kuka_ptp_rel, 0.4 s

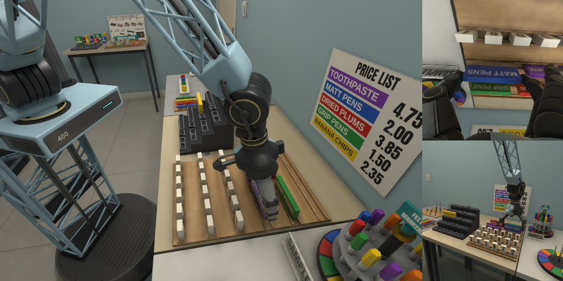R joints 14 39 12 104 -4 27 -116, 767 -30 80, 19 8 -98, -41 91 0, 118, tips 0 -73 176, 30 110 168, 0 69 178, -30 110 168. Torso joints 545. Base. Camera 748 -404 525, -23 76 -61, 96 27 -3

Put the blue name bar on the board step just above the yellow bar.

PTP_REL {A1 -2.79, A2 -8.48, A3 0.86, A4 5.73, A5 0.73, A6 2.37, A7 3.90}
GRIP(103.4)
SET_index({index_x 0.0, index_y -9.5, index_z 5.3})
SET_ring({ring_x 0.0, ring_y -9.3, ring_z 5.2})
